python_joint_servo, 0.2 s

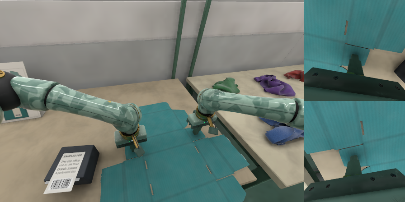R joints 95 45 -98 103 110 -94 72, 504 -213 815, 1 0 -100, -27 96 0, 0. L joints 109 23 -115 114 108 -79 129, 420 79 815, 1 1 -100, -27 96 0, 0. Torso joints 240. Base. Head 0 41. Camera 193 0 1282, 76 0 -65, 0 -100 0
right.servo_j([1.657, 0.784, -1.704, 1.805, 1.914, -1.638, 1.261])
right.gripper.move(0.000)
left.servo_j([1.897, 0.408, -2.015, 1.996, 1.886, -1.385, 2.246])
left.gripper.move(0.000)
torso.move(0.240)
base.move(0.000, 0.000, 0.000)
head.move(0.001, 0.714)

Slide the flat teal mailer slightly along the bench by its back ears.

right.servo_j([1.652, 0.783, -1.705, 1.802, 1.911, -1.634, 1.257])
left.servo_j([1.891, 0.407, -2.017, 1.994, 1.879, -1.381, 2.246])
head.move(-0.002, 0.715)
